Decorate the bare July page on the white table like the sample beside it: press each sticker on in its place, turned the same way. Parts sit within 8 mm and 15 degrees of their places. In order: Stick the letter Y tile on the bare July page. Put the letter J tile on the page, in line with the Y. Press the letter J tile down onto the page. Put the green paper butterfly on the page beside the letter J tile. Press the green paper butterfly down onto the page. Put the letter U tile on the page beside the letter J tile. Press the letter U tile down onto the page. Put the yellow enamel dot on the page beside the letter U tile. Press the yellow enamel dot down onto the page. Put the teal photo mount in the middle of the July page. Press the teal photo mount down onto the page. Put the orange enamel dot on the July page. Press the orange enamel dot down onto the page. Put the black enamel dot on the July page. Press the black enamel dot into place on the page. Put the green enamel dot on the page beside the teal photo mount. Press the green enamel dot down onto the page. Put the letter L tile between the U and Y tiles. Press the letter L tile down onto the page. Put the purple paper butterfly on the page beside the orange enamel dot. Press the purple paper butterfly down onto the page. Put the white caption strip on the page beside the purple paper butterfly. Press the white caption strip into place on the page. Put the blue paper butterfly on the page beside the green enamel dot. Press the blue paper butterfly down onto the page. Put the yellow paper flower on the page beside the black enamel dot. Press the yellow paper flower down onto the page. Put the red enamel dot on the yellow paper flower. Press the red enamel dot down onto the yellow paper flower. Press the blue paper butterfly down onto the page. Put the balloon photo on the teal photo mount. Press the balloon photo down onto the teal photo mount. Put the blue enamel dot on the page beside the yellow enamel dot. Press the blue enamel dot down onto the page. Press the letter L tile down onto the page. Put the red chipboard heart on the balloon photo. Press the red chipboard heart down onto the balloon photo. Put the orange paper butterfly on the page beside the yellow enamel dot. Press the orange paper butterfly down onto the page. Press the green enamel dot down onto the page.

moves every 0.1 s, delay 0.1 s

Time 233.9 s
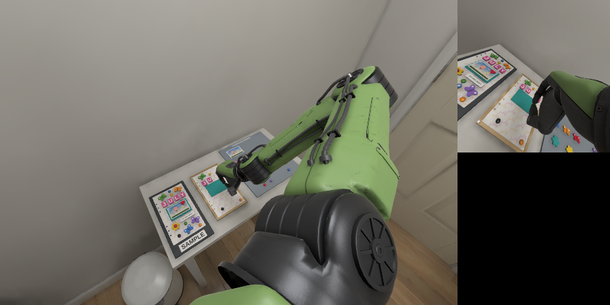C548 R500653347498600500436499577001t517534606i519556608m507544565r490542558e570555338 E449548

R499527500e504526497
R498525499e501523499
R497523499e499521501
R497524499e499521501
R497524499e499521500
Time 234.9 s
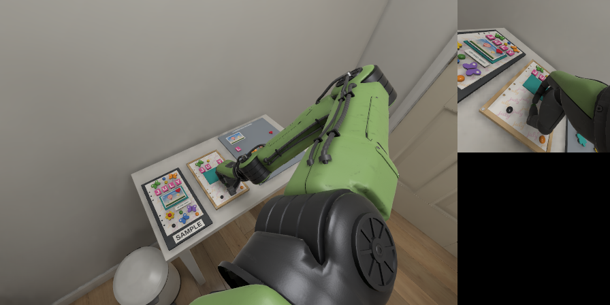C548 R499653347498600500436499577001t517534606i519556608m507544565r490542558e570554338 E449548

R501499500
hold
hold
R500502500499499501500
R500505501497498502500
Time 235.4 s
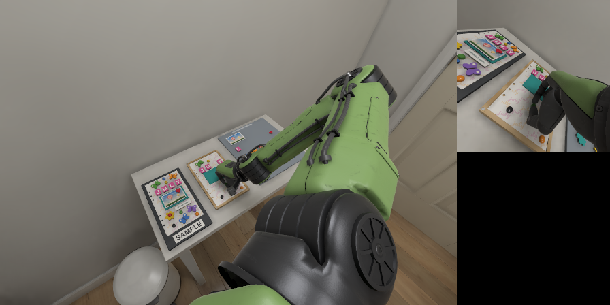C548 R499653347498600500436499577001t517534606i519556608m507544565r490542558e570555338 E449548

R501506501497498502500
R501505500497498502500t501502499m500500501r500500501
Rt500501499i500499499
Rt500499500i500501500m500500499r500500499
Rt500498500i500502500m500500499r500500499
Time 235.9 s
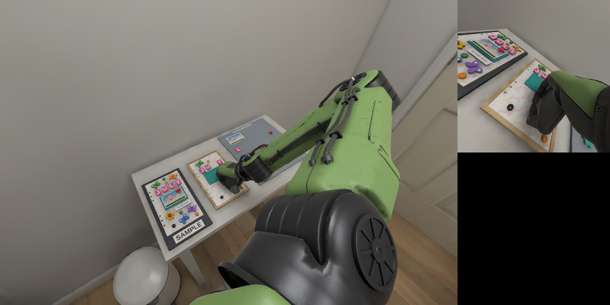C548 R499655347496600496434500575001t518534606i519557608m507544566r490542559e572556337 E449548

Rt500496500i500503500
Rt500498500i499505500m500500504r500499504
Rm500500506r500499505
Rt500501500m499500506r500499505
Rm499500505r500499504
